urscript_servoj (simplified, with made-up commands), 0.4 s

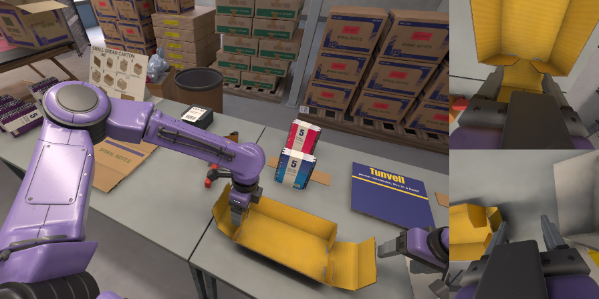R joints 144 45 20 116 -52 -49 54, 483 -254 101, 17 13 -98, 0 -99 -13, 62. L joints 119 36 51 112 -53 -75 -5, 452 139 83, 0 0 -100, -100 0 0, 75. Torso joints 696. Base. Head 26 43. Camera 123 36 638, 66 32 -68, 44 -90 0
right: servoj([2.5111, 0.7768, 0.3491, 2.0294, -0.9080, -0.8617, 0.9499])
right: rq_move(86)
left: servoj([2.0721, 0.6342, 0.8937, 1.9521, -0.9333, -1.3007, -0.0942])
left: rq_move(53)
set_torso([0.696])
set_base([0.000, 0.000, 0.0000])
set_head([0.4548, 0.7429])

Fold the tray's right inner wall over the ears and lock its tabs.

right: servoj([2.5621, 0.8792, 0.2518, 2.1739, -1.3134, -0.4690, 1.1061])
left: servoj([2.0613, 0.6280, 0.8856, 1.9493, -0.9454, -1.2944, -0.0927])
left: rq_move(71)
set_torso([0.695])
set_base([0.000, 0.000, 0.0002])
